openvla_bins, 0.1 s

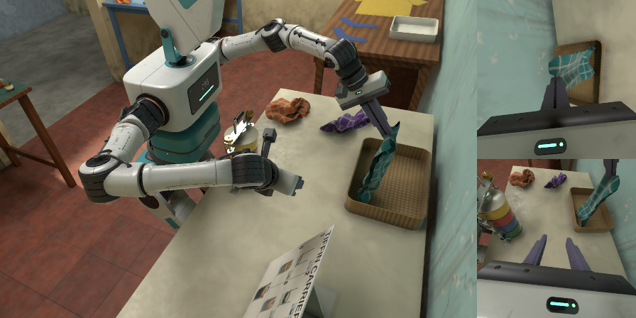R 133 55 870, 45 12 89, 82 34 -46, 50. L 414 -77 927, 60 74 32, -68 26 68, 3. Base. Camera 855, -6 -75 -66

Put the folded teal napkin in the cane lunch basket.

128 128 128 128 128 128 100 132 134 131 126 131 125 0 128 128 128
